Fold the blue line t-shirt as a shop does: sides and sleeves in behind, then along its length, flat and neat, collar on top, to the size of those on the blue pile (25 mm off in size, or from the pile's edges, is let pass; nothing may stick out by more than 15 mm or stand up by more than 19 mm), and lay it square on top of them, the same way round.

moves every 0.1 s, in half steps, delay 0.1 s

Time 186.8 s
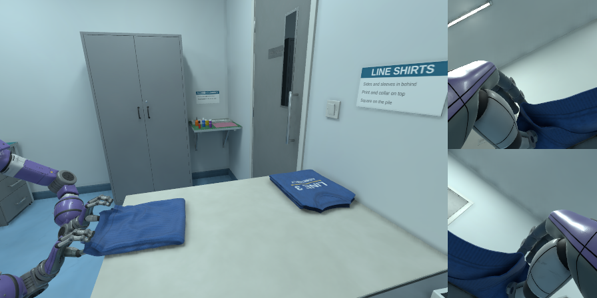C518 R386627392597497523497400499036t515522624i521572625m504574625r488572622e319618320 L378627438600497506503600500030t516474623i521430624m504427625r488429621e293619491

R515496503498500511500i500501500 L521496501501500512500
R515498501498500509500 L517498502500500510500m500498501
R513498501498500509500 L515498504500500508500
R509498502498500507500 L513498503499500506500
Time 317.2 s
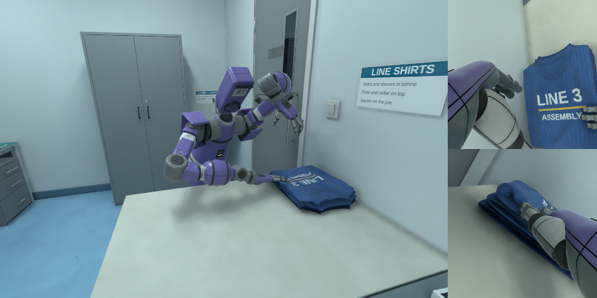C518 R555639490539591510587460528030t555604574i526644597m504653602r483645598e446590456 L568556483512586549424476561096t515512623i521394624m504394626r488393621e581519539

hold
R489534497498502517500
R496528499501502512500m501483515
R500520500502500508500
R504512501503500503500i502487512
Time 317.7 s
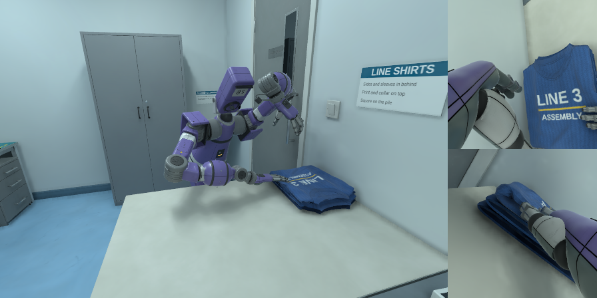C518 R556639490541590511586457527028t555604574i526641598m505651604r483643600e446591456 L568556483512586549425476561096t515512623i521394624m504394626r488393621e581519539

R506502501501502504500m501487512r500491508
R502490501i501491508m501490509r499493506
R500478500500500508500i501495505m500494506r499497503
R500464498i500499501m500497503r499501500
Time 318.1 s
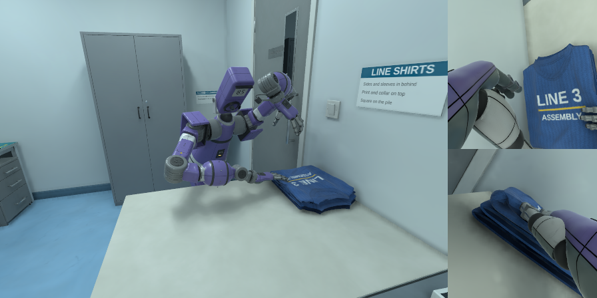C518 R557636490543589512586455526020t555604574i527633606m505643612r483635607e445591456 L568556483512586549425476561096t515512623i521394624m504394626r488393621e581519539

R500454500r499503498
R500454500i499506495m499505496r500505495
R500462500i499508493m499509492r500505495
Ri499508492m499509492r501505495
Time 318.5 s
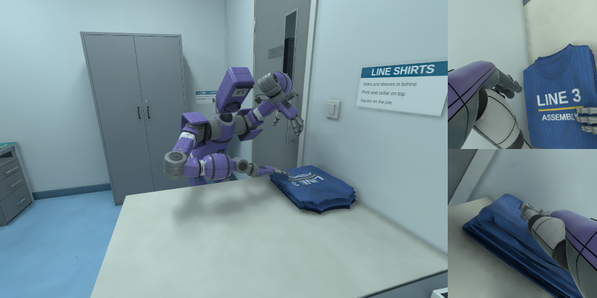C518 R557626490541590512586457526023t556604574i527637603m505646611r482640603e446585455 L568556483512586549424476561096t515512623i521394624m504394626r488393621e581518539

Ri500506494m500505494r500505494
R500500500i500503496m500503496
Rm500500499
R499500506i500502498m500504495r500501499
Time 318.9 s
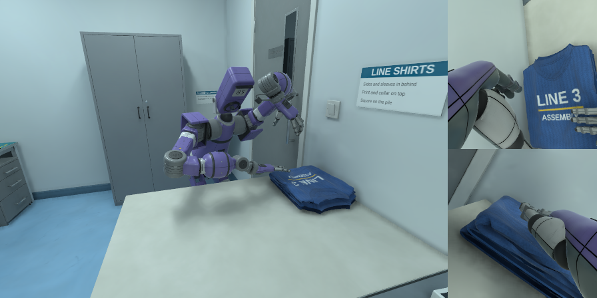C518 R557626490541591512587457526026t555604574i527642599m504649608r482645598e446585454 L568556483512586549425476561096t515512623i521394624m504394626r488393621e581518539

R500500516i500502497m500505494
R499500531
R500500541
R501502547
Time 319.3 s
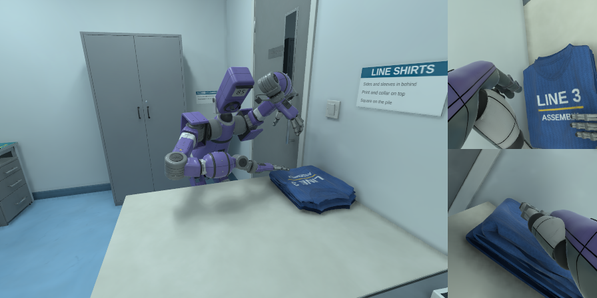C518 R556626496541591512587458526027t555604574i527641600m504651606r482645597e447589455 L568556483512586549425476561096t515512623i521394624m504394626r488393621e581519539

R500502549m500499500
R501500547e518524506
R500498541
R499500531m500505493
